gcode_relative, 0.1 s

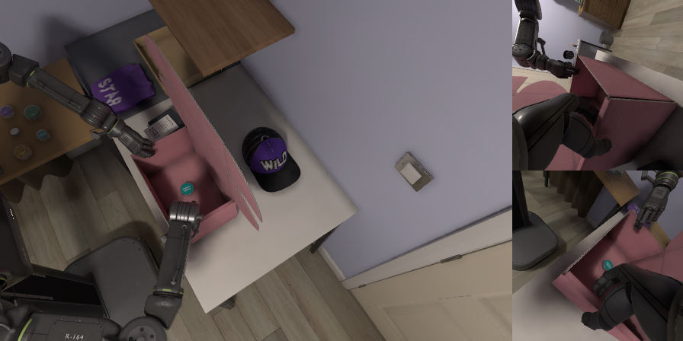R 506 -151 161, 9 -34 -94, -2 94 -34, 34, tips 13 14 105, 19 61 105, 5 60 106, -8 34 56, -17 33 50. L 498 171 155, 53 1 -85, -2 100 0, 25, tips 13 -19 104, 20 -56 105, 5 -58 105, -9 -34 56, -18 -33 50. Base. Camera 532 -481 1169, 22 35 -91, 85 -52 0

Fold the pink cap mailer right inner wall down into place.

T1 G91 G1 X0.0 Y0.0 Z0.0 A0.0 B0.0 C0.0 S25.0
T1 M100 (thumb) -1.0 2.2 0.0
T1 M100 (index) 0.0 -1.7 0.0
T1 M100 (middle) 0.0 -2.1 0.0
T2 G91 G1 X0.0 Y0.0 Z0.0 A0.0 B0.0 C0.0 S17.6
T2 M100 (thumb) 0.0 -0.9 0.0
T2 M100 (index) 0.0 1.5 0.0
T2 M100 (middle) 0.0 1.3 0.0
